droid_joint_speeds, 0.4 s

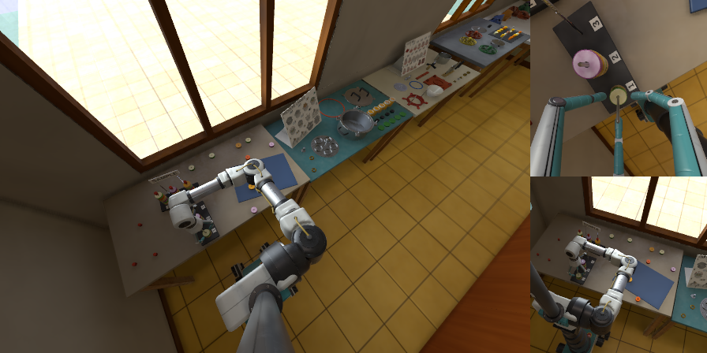R joints 77 8 -89 95 -103 90 59, 388 131 92, 0 0 -100, -88 -47 0, 54, tips 0 -34 199, 29 17 199, -29 17 199. Torso joints 446. Base. Camera 36 -40 1093, 40 -27 -88, -55 -83 0

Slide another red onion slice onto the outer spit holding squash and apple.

[0.11, 0.34, 0.12, 0.37, 0.15, 0.12, 0.01, 0.69, 0.000, 0.000, 0.000, 0.000, 0.000, 0.000, 0.000, 0.000, 0.000, 0.000, 0.000, 0.000, 0.000]
